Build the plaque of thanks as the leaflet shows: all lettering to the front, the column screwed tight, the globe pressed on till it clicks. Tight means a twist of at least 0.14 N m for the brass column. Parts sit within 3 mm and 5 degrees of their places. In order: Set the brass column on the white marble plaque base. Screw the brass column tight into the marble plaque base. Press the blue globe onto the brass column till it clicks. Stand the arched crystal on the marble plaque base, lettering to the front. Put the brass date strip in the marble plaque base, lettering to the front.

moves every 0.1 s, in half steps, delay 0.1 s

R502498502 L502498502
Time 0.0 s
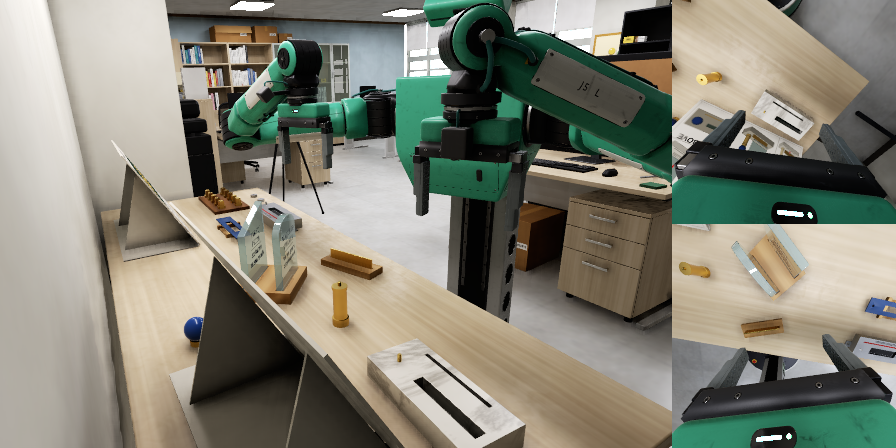C518 R478543484501600500422501562110e430527552 L537546386501600501578500438110e621529392

L492500508500496500500e492494500
L480502516500490500500e488484500
L463508527500484500500e478472500
L451518535500478500480e468466501
Re500502500 L439530541500472500500e460460505
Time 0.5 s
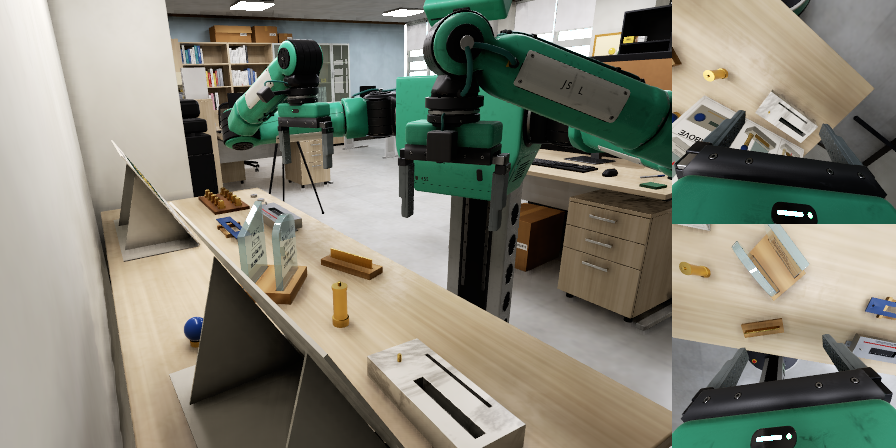C518 R478543484501600500422500562110e430527552 L532547390501600501583500445099e619525392

L431536547500470502484e452452507
L431542551500468502500e446468509
L431544553500468502486e440496511
L433546553500468502500
L435548553498466502500
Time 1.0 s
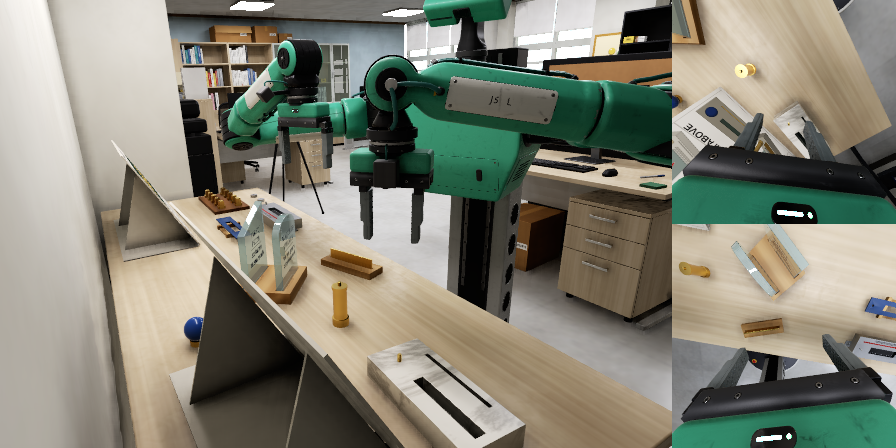C518 R478543484501600500422501562110e430527552 L513558402501600501595500470060e607517394

L437550553500466502500
L439552553500468502500
L449554551500470502500
L459552547500472500500
L475546537500476500500e466522515
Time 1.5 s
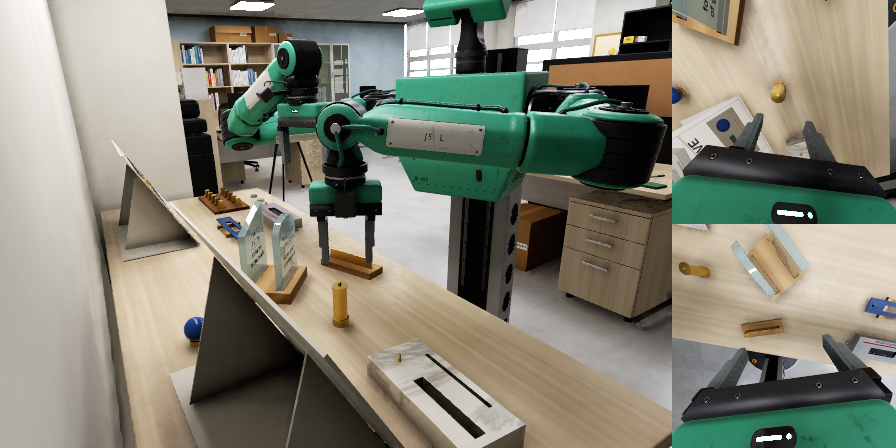C518 R478543484501600500422501562110e430527552 L498572415500600500600500499060e590524398

L489538526500482502500e482518508
L498528514500488502500e492516504
L502518506e496510502
Le496508502
L502500500
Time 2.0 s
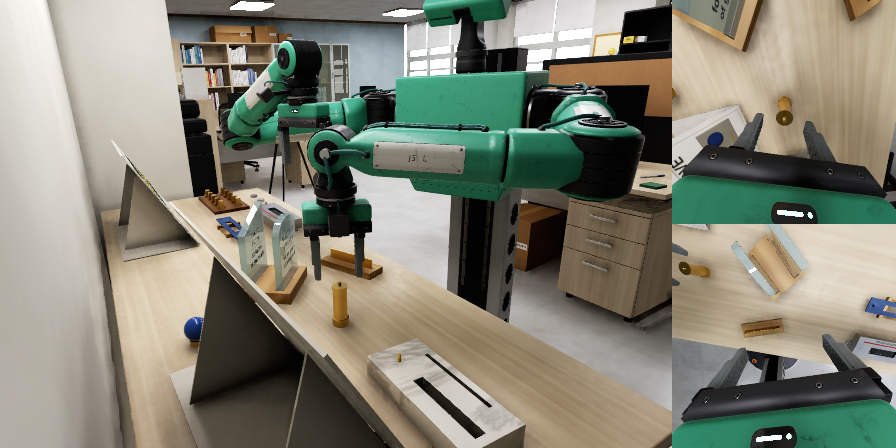C518 R478543484501600500422501562110e430527552 L495581420500600500599500512060e586528400

hold
hold
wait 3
L506496502
hold
hold
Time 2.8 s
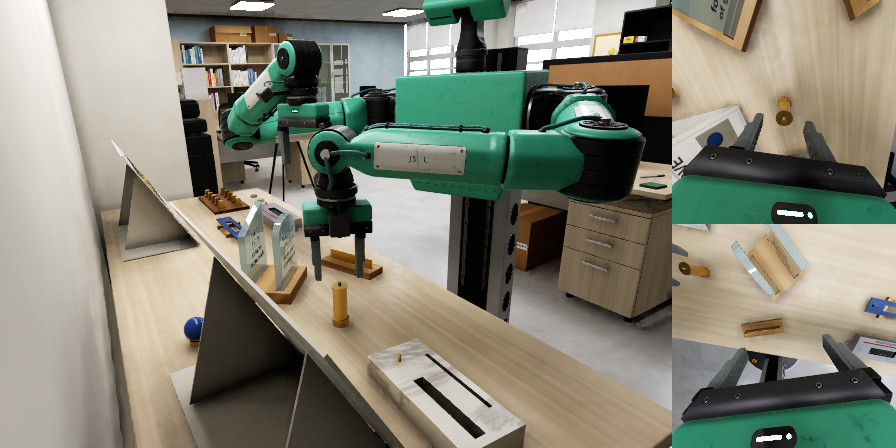C518 R478543484501600500422501562110e430527553 L495581420500600500599500511060e586529400

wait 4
L502512500498500500500
L502526498
L502540500
L502544500500500500482
L502538500
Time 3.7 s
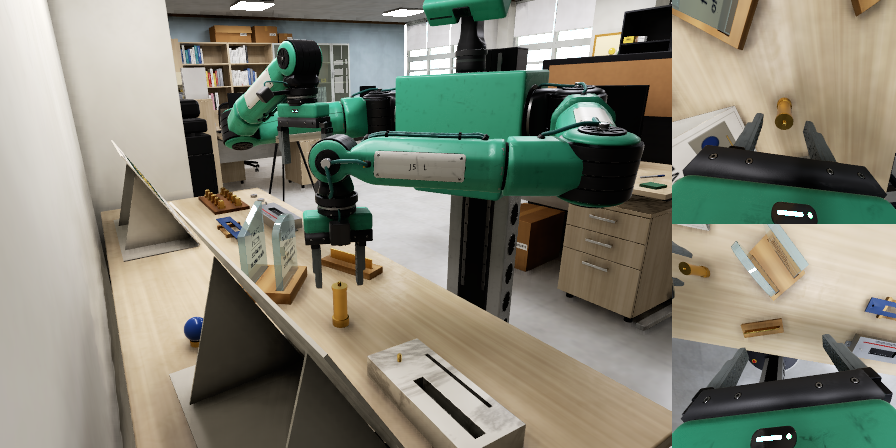C518 R478543484501600500422501562110e430527553 L495586420500600500599500511060e586531400

L502528500
L502518502
hold
L502500500
L502498500500500500460
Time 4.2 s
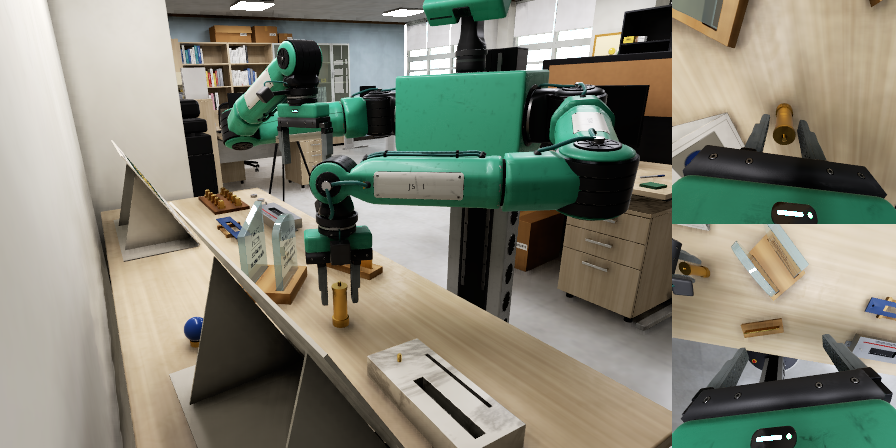C518 R478543484501600500422501562110e430527553 L495593420500600500599500511042e586535401

L504498500500500500460e496494500
L502498500500500502471
hold
L504496502500500500500
L504484502
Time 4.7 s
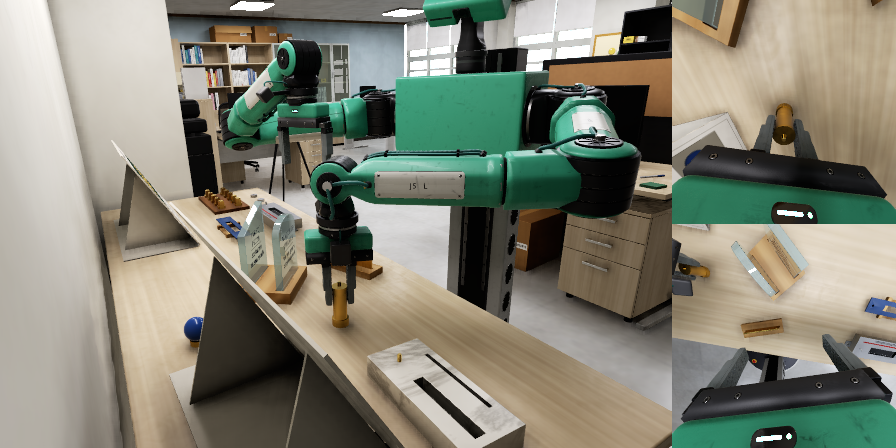C518 R478543484501600500422501562110e430527552 L495593420500600500599500511027e586534401

L502470502
L502456500
L502450502
L502456500
L502470500
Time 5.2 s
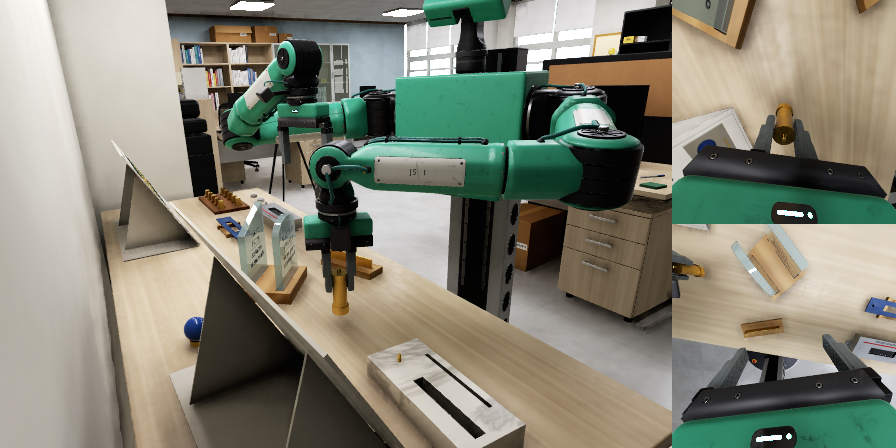C518 R478543484501600500422501562110e430527552 L495585420500600500599500511027e586531400

L502484500
hold
hold
L508484490500492500500
L516470478500482500500
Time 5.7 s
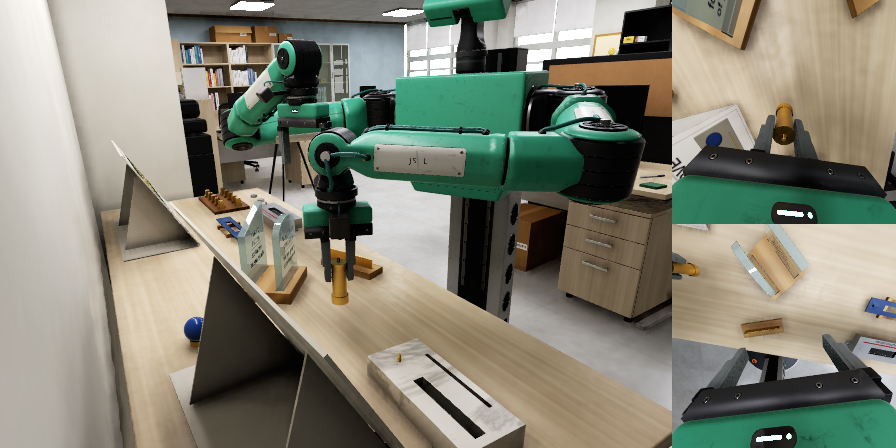C518 R478543484501600500422501562110e430527552 L495582420500600500599500511027e586529400

L527464457500472500500
L535466441500464500500e536484485
L542472425500458502500e544486483
L546478417500454502500e548490483
L548486411500454500500e550492485
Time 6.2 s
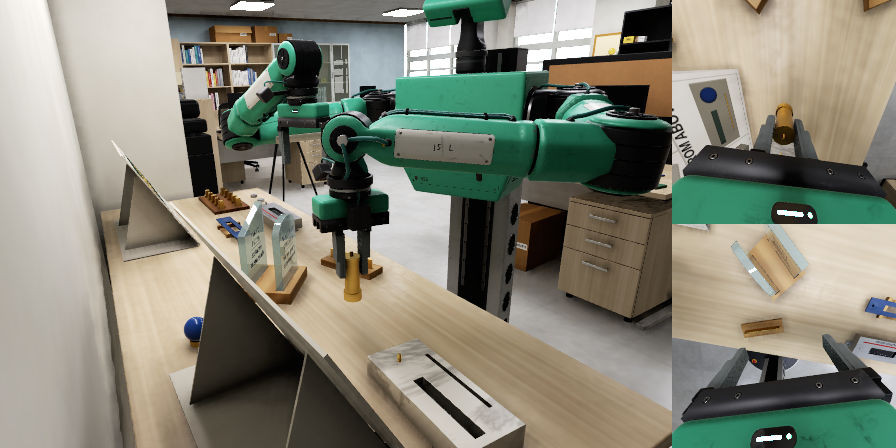C518 R478543484501600500422501562110e430527552 L502574407500600500593500537027e594526397

L548494411500454500500e546496487
L544500417500456500500
L540510429500460500500
L531516445500470500500
L521518464500478500500
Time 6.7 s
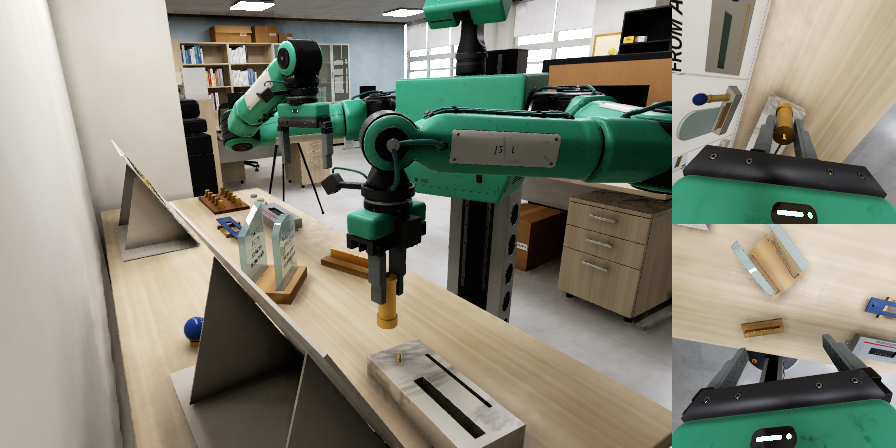C518 R478543484501600500422501562110e430528552 L513574385500600500571500571027e606525394

L512514482498486500500
L504508492
L502502500
hold
hold
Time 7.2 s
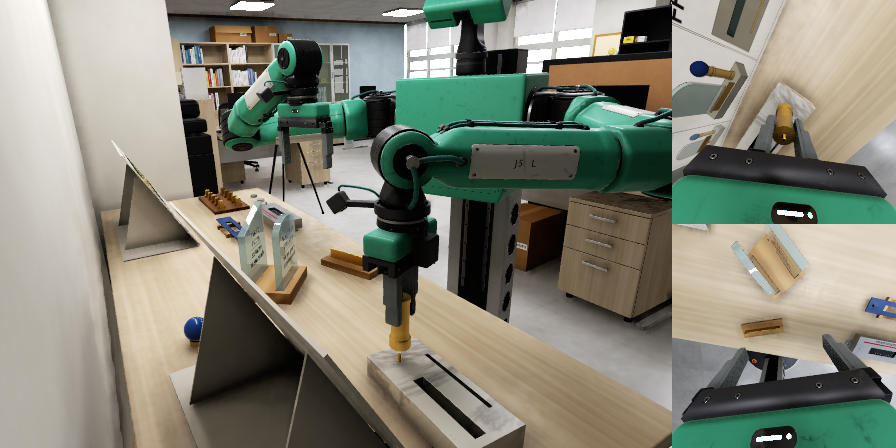C518 R478543484501600500422501562110e430528552 L516578380500600499562500578027e608527393

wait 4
L500502498
L500508496
L500510498
L500510500
L502508502
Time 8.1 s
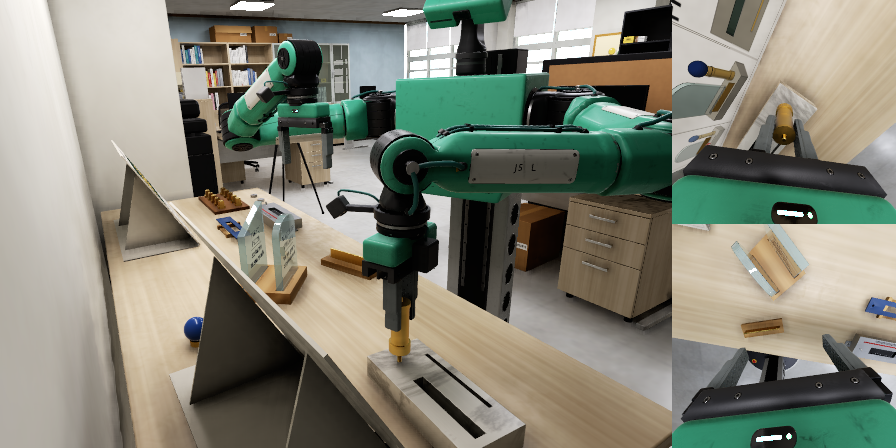C518 R478543484501600500422501562110e430528552 L516579379500600500562500578027e608528393

L502508502
L502508502
L502508500
hold
hold
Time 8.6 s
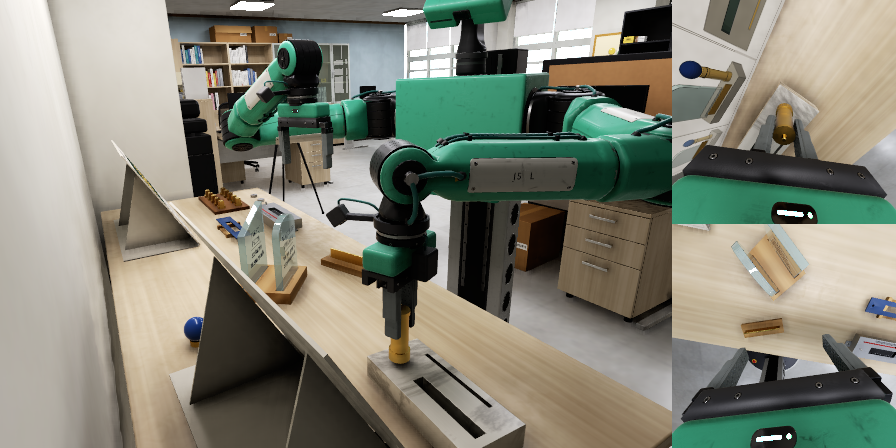C518 R478543484501600500422501562110e430528552 L516582379500600499562500578027e608529393

hold
L500500502
L500502502
L502504502
L502504502500508500500
L502504500500544500500e498500502
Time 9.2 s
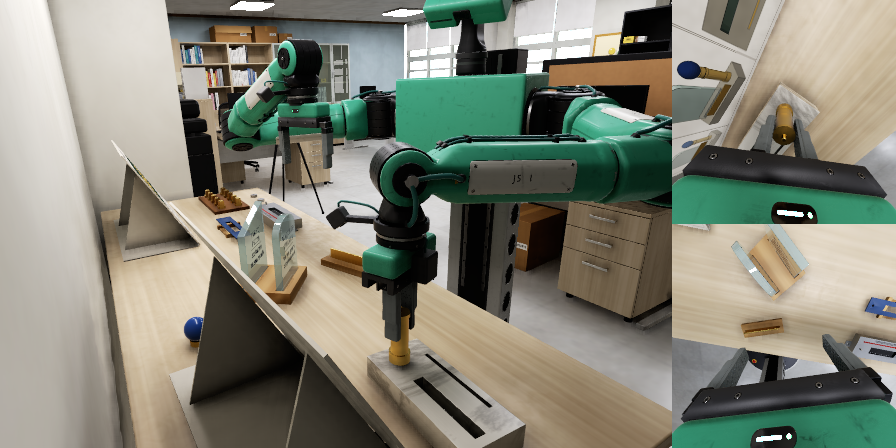C518 R478543484501600500422501562110e430528552 L516583379500600499562500578027e608530393

L500504500500586500500
L500504500500606500500
L500504500500612498500e490496500
R500498500 L500504500500612498500
L500504502500612498500
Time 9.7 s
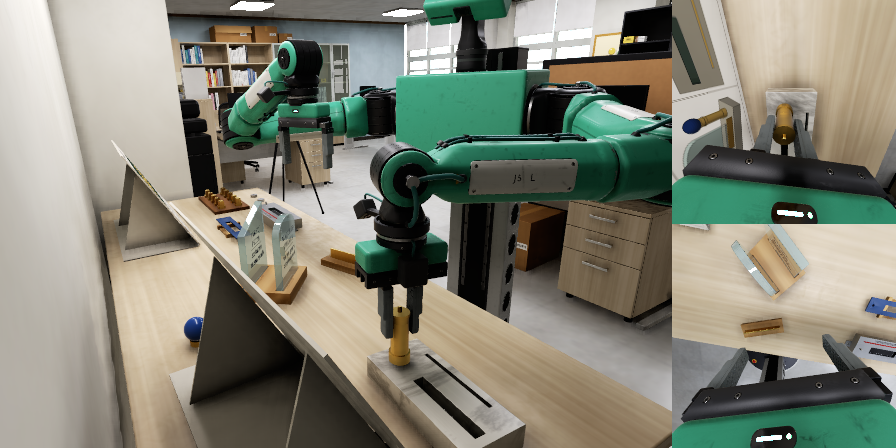C518 R478543484501600500422501562110e430527552 L516583379500600500598500519027e608529393

L500504502498612498500e492500502
L500504502498612498500
L500504502498612496500
L500504502498612496500e490500502
L498504502498612496500
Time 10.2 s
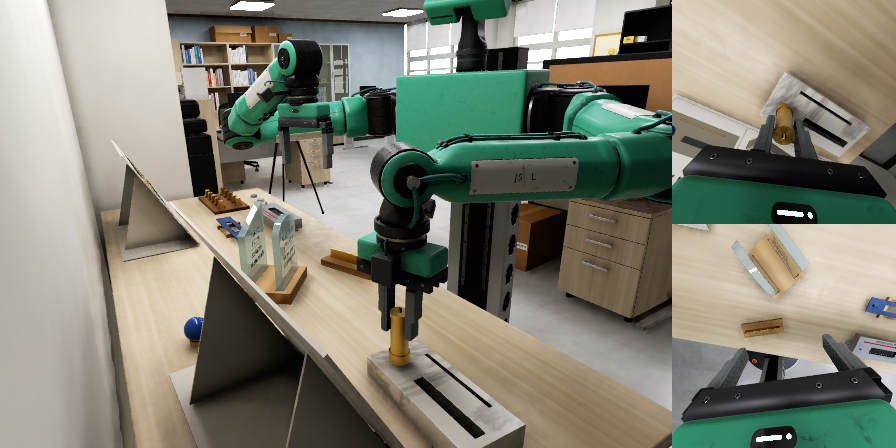C518 R478543484501600500422501562110e430527553 L516583379500600500569501427027e608528393

L498504502498612498500e492496502
L498504504496612498500
L500504504496612498500
L500504504496612498500e494498500
L500504504498612498500
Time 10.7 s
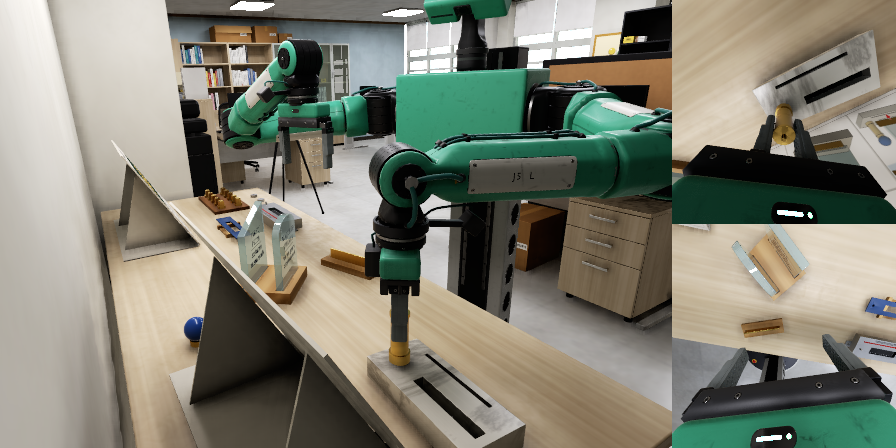C518 R478543484501600500422500562110e430527553 L516583379500600500475500403027e607527393

L500504504498612498500
L500504504498614500500e496496500
L500504506498614500500
L500504506498612500500
L502504504498612500500
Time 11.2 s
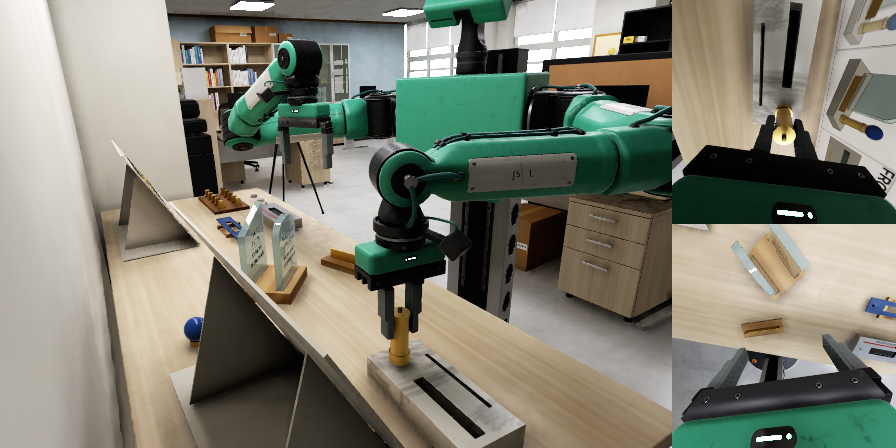C518 R478543484501600500422500562110e430528552 L516583379500600499405500469027e608526393

L502504504498612498500e496500502
L502504504498612498500
L502504504500612498500
L502504504500612498500e492500500
L502504504498606498500
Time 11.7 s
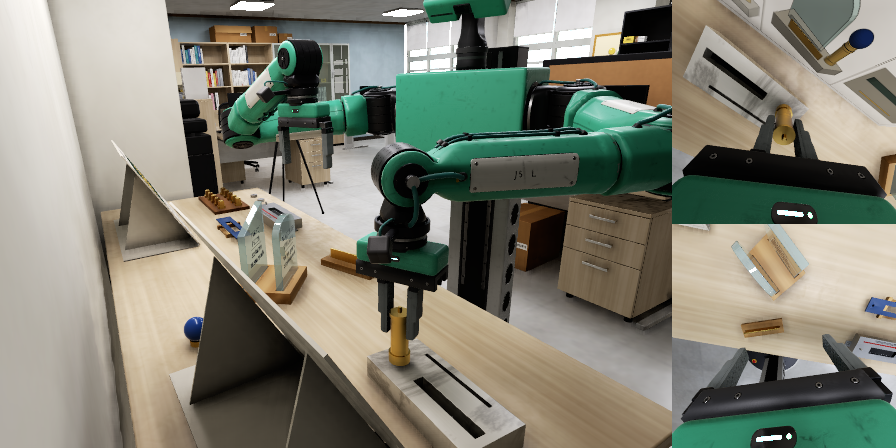C518 R478543484501600500422501562110e430527553 L516583379499600499423500564027e608526393

L504504504498568498500
L504504504498528498500
hold
hold
L502504504498500498515
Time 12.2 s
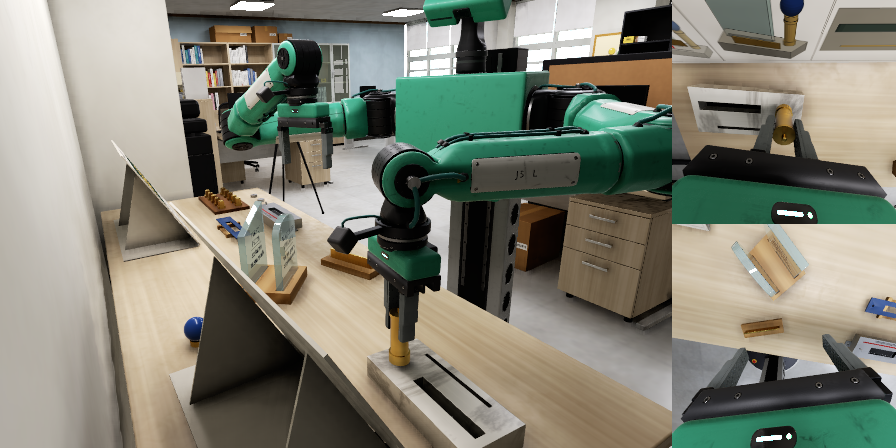C518 R478543484501600500422501562110e430527552 L516583379499600500464500593027e609526393

hold
L502504502
hold
L502498500500492500500
L502498502500454500500
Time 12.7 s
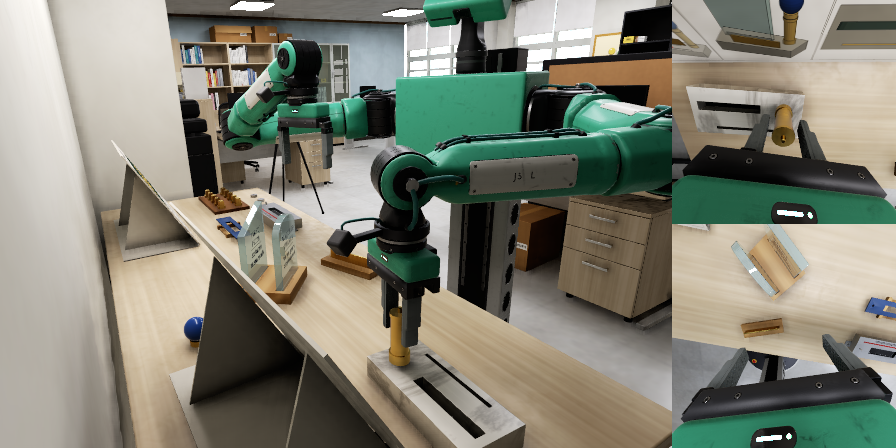C518 R478543484501600500422501562110e430527552 L516584379500600499464501593042e608526393

L502498502500412500500e496502502
L502498502500390502500
L502498502500386502500e492498500
L502502502500384502500
L500498500500384502500
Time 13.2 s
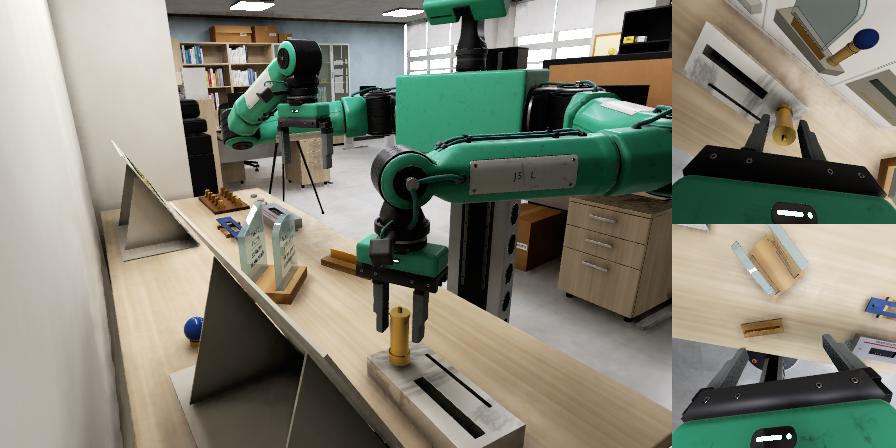C518 R478543484501600500422501562110e430527553 L516584380500600499411500545042e608526393

L502496500500386500500
L502498502500386500500e492500502
L502498502500386502500
L502498502500386502500
L502498502502384502500e496508502
